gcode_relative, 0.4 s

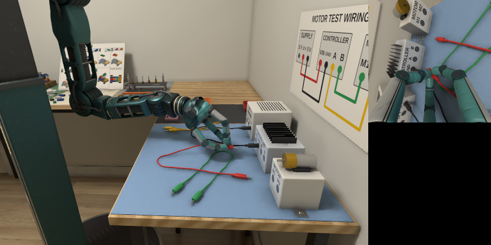R 272 -432 51, 21 -77 -61, -16 58 -80, 4, tips 0 -4 147, 12 7 151, -12 7 151. Base. Camera -211 -781 364, 63 68 -39, 72 -69 -3

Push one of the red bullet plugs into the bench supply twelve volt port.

G91 G1 X65.4 Y60.0 Z19.6 A0.7 B-0.3 C7.2 S0.0
